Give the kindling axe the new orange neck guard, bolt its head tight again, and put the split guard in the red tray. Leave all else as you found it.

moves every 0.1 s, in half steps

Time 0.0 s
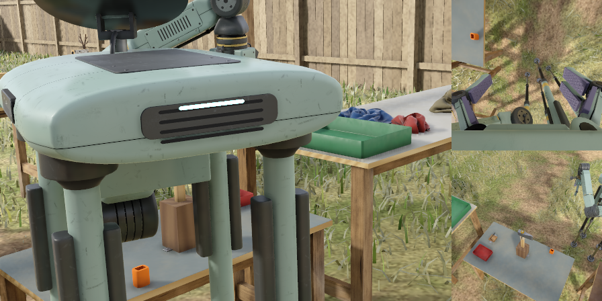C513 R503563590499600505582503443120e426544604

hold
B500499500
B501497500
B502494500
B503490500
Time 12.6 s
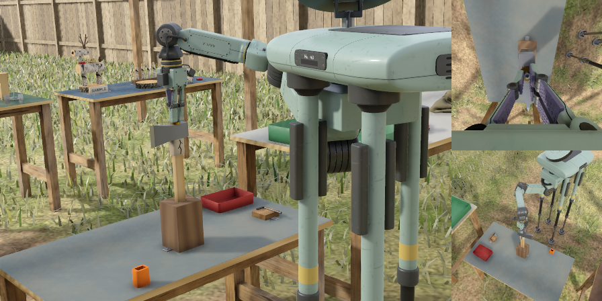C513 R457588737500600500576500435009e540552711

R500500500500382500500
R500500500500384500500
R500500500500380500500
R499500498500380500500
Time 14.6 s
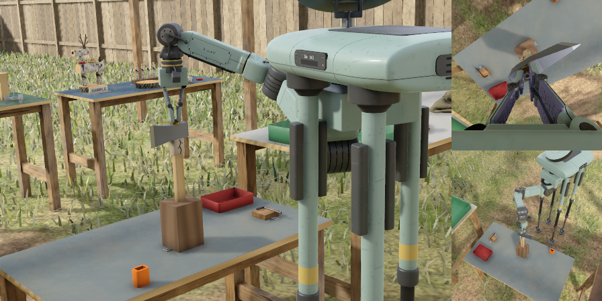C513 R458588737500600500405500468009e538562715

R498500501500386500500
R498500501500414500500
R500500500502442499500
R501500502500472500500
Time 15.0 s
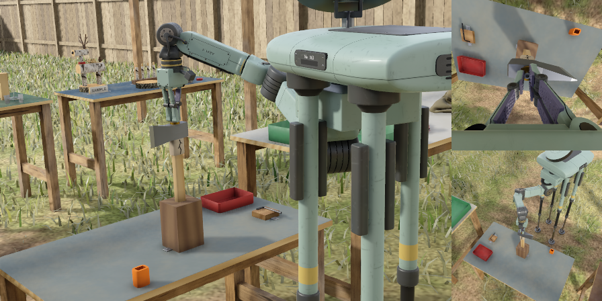C513 R458588737500600500442500419009e537564715

R501500502500490500500
hold
hold
hold
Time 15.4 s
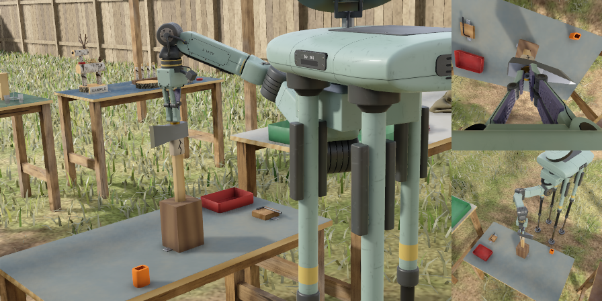C513 R458588738500600500446500416008e537564715

R500500500500516500511
R500500500500536500500e507482496
R500502500500570500500
R502500499500596500500e510476493
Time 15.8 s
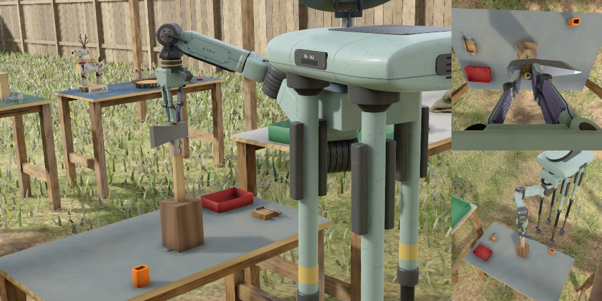C513 R458588738500600500421500439020e538561715

R501500498500612500500
R500498500500616500500
R499500498500616500500
R499500498500616500500
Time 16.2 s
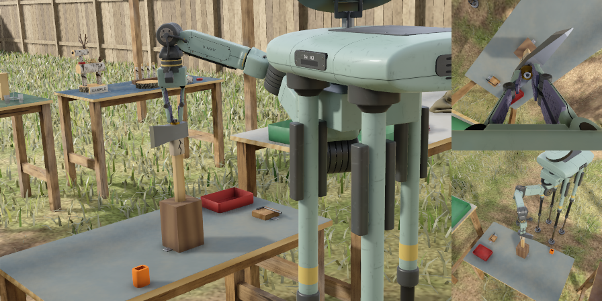C513 R458588737500600500400500505020e539558713

R499500498500618500500
R500500500498616501500
R500500500498618501500e504496499
R500500500500616500500
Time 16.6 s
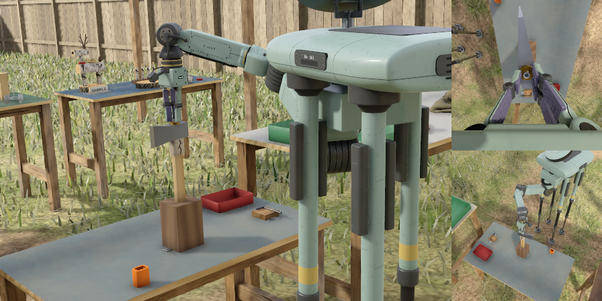C513 R458588737500600499444501583020e539556713

R499500498500616500500
R500500500500616500500
R500500500500616500500
R498500501500618500500
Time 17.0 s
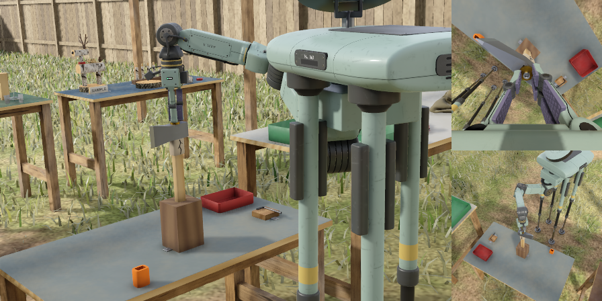C513 R458588737500600499522501598020e540553711

R498500501500618500500
R498500501500616500500
R500500500500616500500e503490495
R500500500500618500500
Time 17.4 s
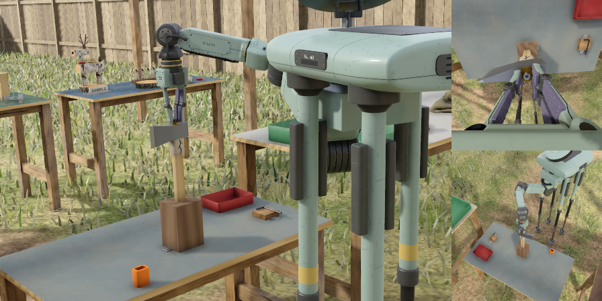C513 R457588737500600500580500560020e540550710

R501500502498618501500e501506504
R501500502500616500500
R501500502500614500500e501506504
R500500500500618500500e501504502
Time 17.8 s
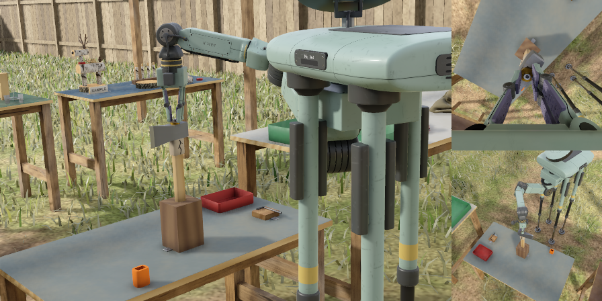C513 R457588737499600500596501473020e540550710

R500500500498614501500
R501502502500616500500e499504502
R500500500500616500500
R500500500500612500480
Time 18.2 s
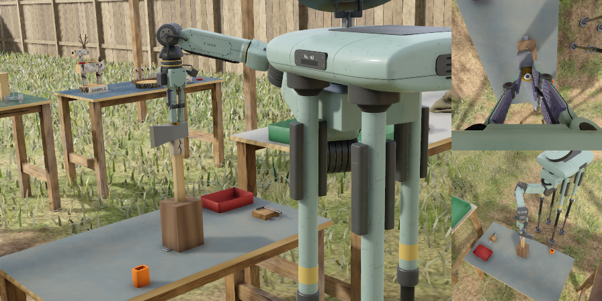C513 R457588737499600500546500411020e541551710

R500500500500588500500
R500500500500556500500
R500500500500512500500
R500500500500474500500
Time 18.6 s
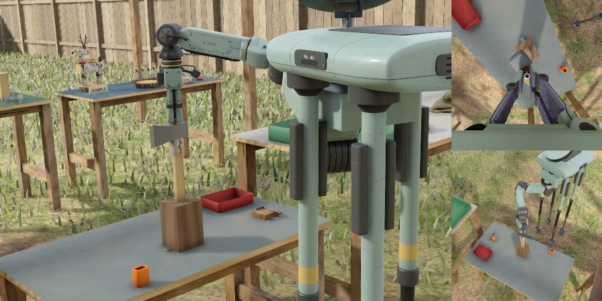C513 R457588737500600500519500402011e541549709

R500500500500432500500
R500500500500400500500
R500500500500386500500
R500500500500382500500
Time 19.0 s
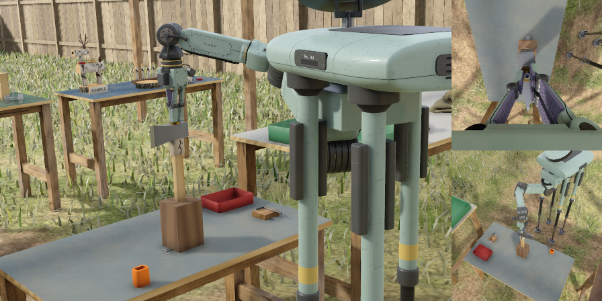C513 R457588737499600500577500436010e541552711

R499500498500380500500
R499500498500382500500
R499500498500384500500
R500500500500382500500
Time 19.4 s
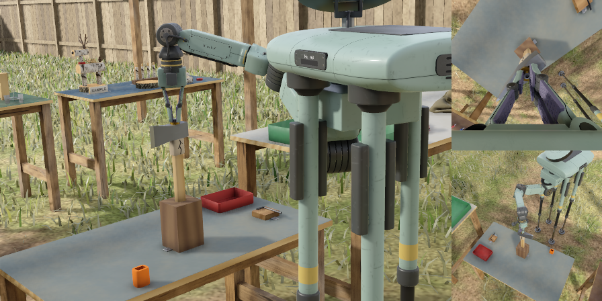C513 R457588737500600499599500513010e540555712

R500500500501380502500
R500500500501380502500
R500500500502380501500
R500500500500382500500
